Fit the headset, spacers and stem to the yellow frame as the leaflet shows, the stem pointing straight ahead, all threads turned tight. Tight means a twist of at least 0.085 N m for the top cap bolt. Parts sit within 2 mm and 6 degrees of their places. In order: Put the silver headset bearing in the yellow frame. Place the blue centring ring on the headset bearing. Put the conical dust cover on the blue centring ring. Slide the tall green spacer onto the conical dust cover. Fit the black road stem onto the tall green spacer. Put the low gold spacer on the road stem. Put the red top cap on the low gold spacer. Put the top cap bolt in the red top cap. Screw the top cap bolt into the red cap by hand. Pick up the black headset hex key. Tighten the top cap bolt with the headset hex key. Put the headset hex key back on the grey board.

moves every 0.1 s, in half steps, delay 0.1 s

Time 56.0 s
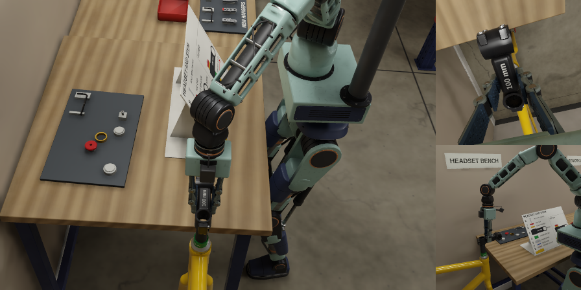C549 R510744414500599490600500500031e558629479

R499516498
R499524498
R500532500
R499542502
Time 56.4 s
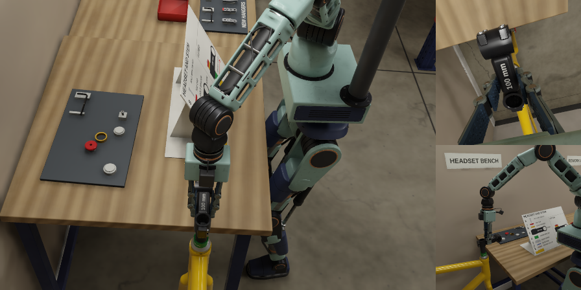C549 R509747413500599490600500500031e557631478

R500546500
R500538500
R500526500
R500512500
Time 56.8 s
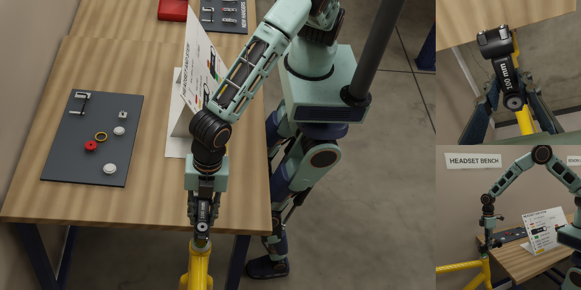C549 R510757413500599490600500500031e555635475

hold
hold
R500504500501500498513
hold
R500502500
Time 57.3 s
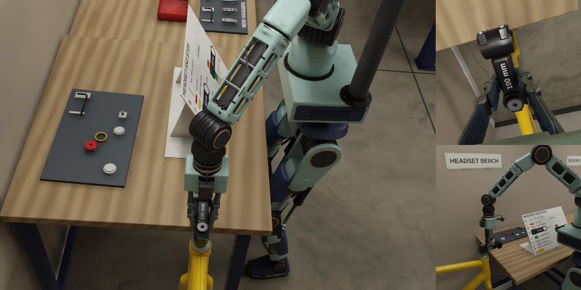C549 R510758413500599489600500500033e555635475

hold
hold
hold
R500476500
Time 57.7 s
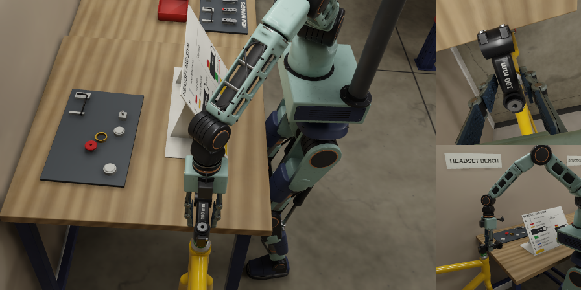C549 R510758413500599489600500500044e554635474

R499448502500500500508
R494426507
R485422517
R463444542502504501500
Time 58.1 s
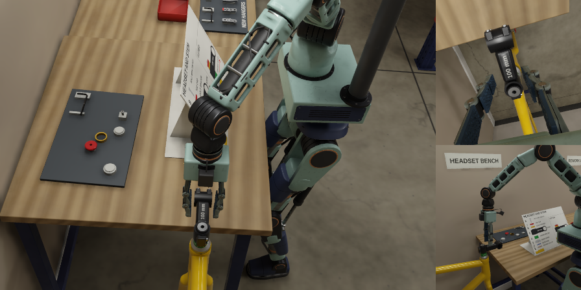C549 R509746414500599489600500500052e556631478

R442476565504506501500
R430498578504506499500
R426508579502506499500
R428516579502506499500
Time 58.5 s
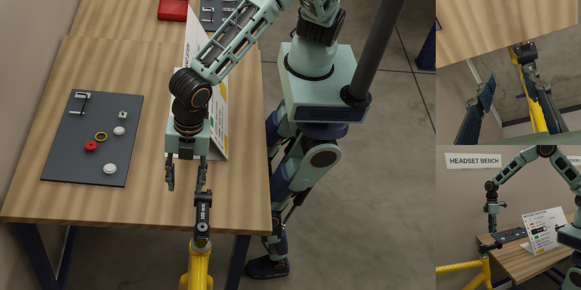C549 R496741428500600491600500496052e554627485

R430522578502506501500
R433526577504508501500
R433528575504508501500
R431532574504506501500
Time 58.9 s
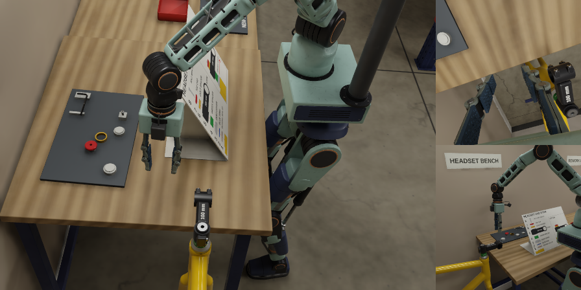C549 R481746446500600493600500491052e545628489

R431536576502506499500
R433536575502508499500
R433538575504508501500
R436538573504506501500
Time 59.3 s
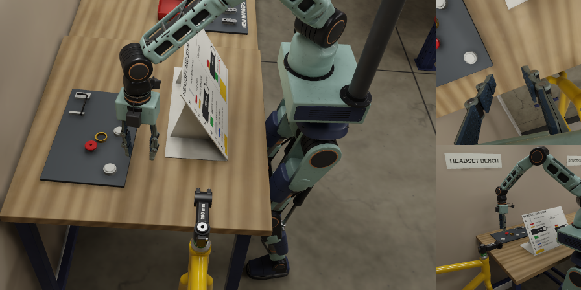C549 R465754462500600495599499486052e534633492

R433538575502506501500
R433538575502506501500
R433540575502506501500
R433540575502508501500
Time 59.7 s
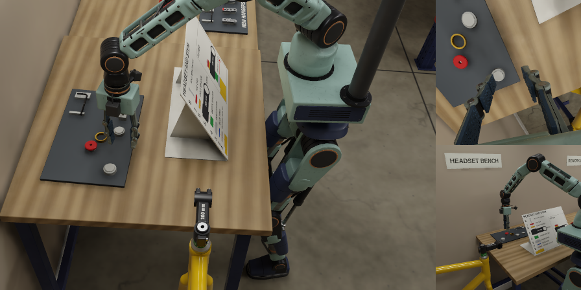C549 R451762479501600497598499481052e523641496

R433538575504508501500
R437536570503506503500
R443534563501506502500
R454526552
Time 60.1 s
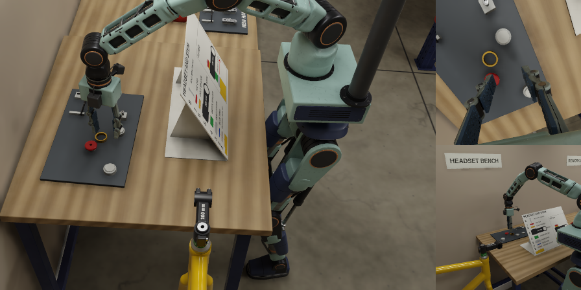C549 R437771494500600499597499476052e512652502

R469518535502502501500
R485508517
hold
hold
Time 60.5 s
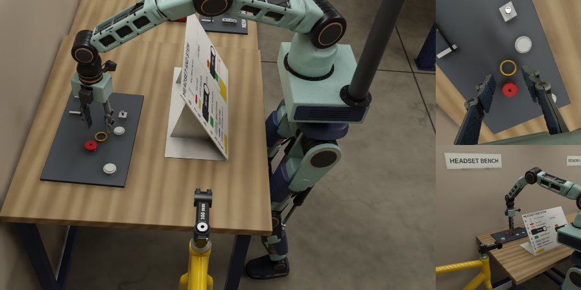C549 R431774501501600500597499475052e506659506

hold
R500516500
R501532502
R501540502
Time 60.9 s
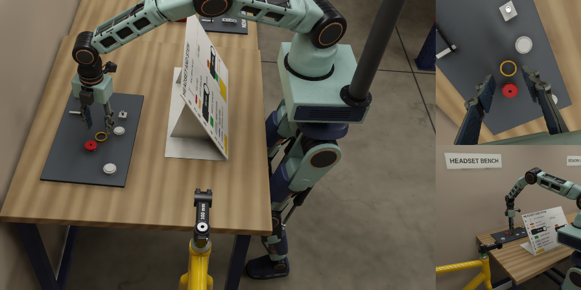C549 R431776501500600500597500475052e506660505

R501540502
R499534502
R502528501
R502514501
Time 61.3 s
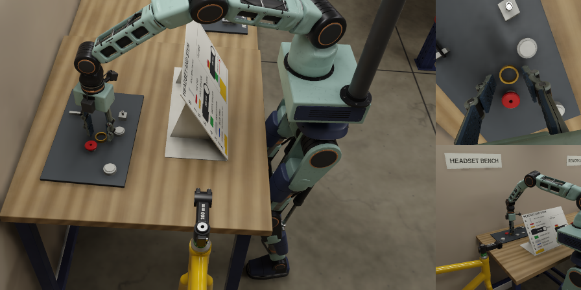C549 R431784502500600500597500475052e504665505

R500504500
hold
hold
R500500500500500500460
R500500500500500500460
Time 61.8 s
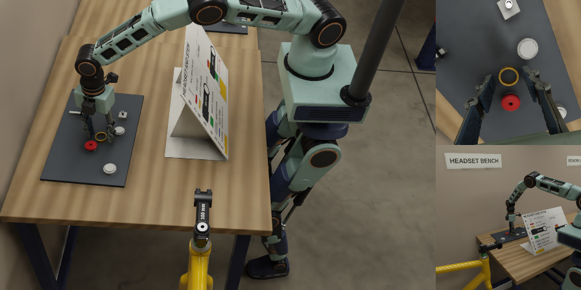C549 R431785501500600500597500475052e503666505

R500500500500500500460
R500500500500500500460
hold
hold
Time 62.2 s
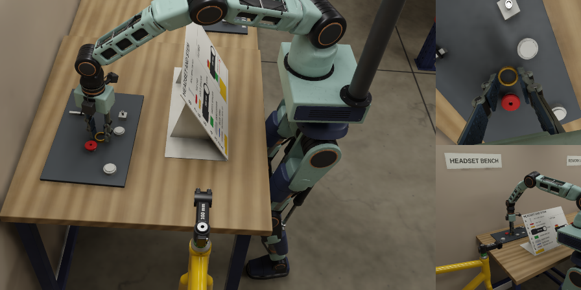C549 R431785501500600500597500475034e503666505

R500496500
R500476500
R503452497
R516430482
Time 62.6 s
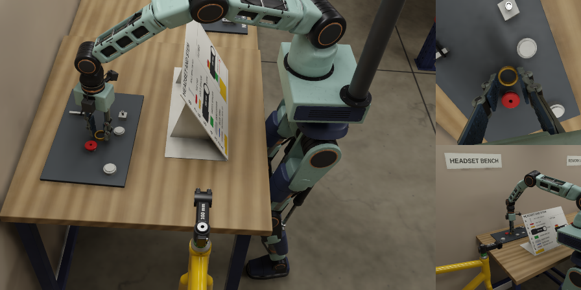C549 R431782501500600500597500475034e504664505

R531422465
R545434444
R558454427
R564464418
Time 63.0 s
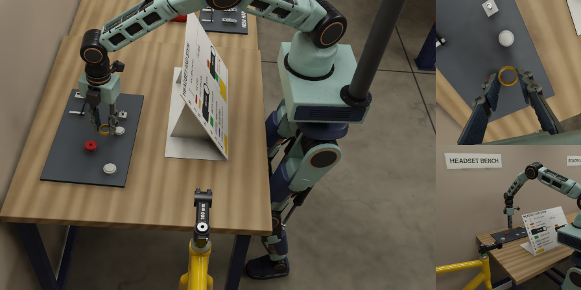C549 R439767492500600500597500474034e512652502

R563464422
R561464422
R562466420
R564466420
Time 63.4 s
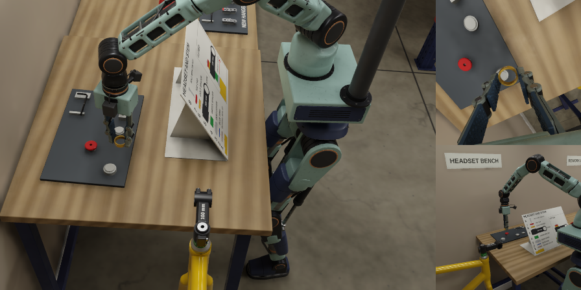C549 R451760477499600500597501474034e524642493

R564466420
R564464420
R564464420
R564466418
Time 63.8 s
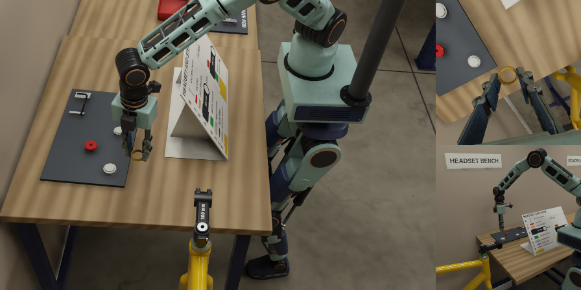C549 R467751457500600500597500474034e535636487

R567470417
R564476418
R564480418
R565484416
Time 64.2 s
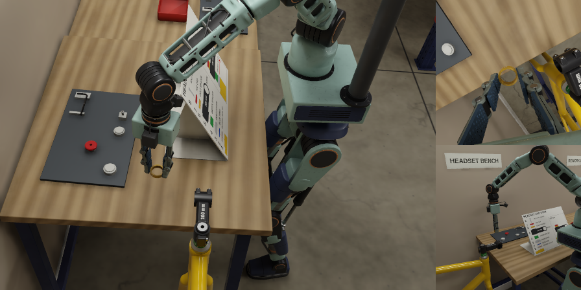C549 R482745439500600500597500474034e545633482

R567490417
R570496414
R566500415
R564506418
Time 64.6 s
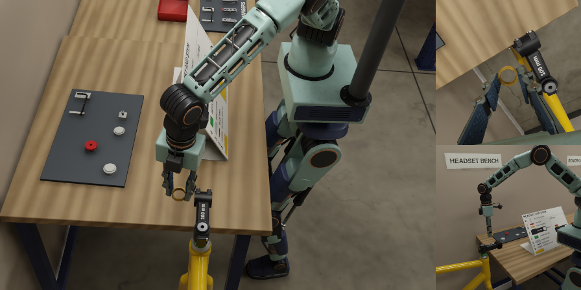C549 R496743420500600500597500474034e553635476

R561510424
R546510440
R533508457
R516504480
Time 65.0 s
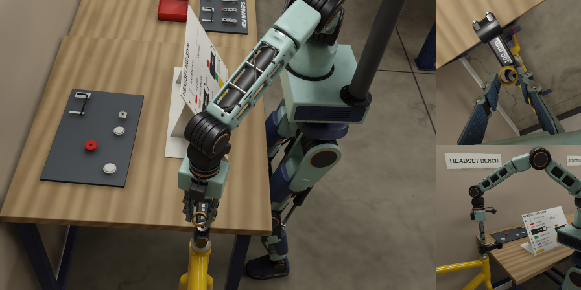C549 R508745406500600500597500474034e559640469

hold
hold
hold
R500510500
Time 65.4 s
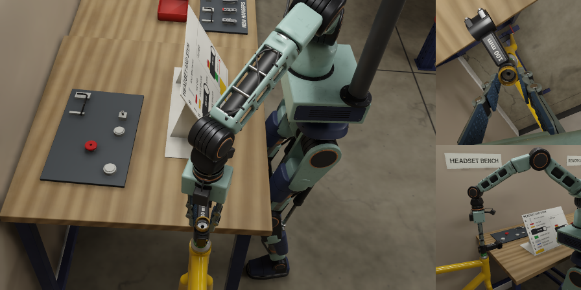C549 R510745404500600500597500474034e559641468

R500518500
R500520500
R500518500
hold
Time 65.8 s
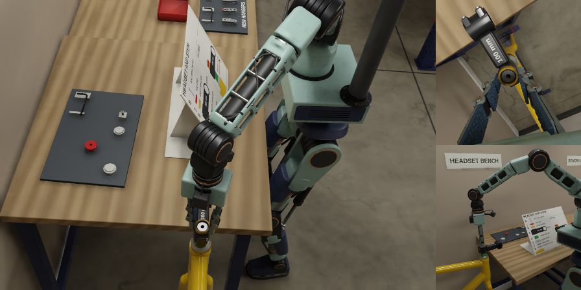C549 R510749404500600500597500474034e559642467

R499506502
hold
hold
R499506502502500501513
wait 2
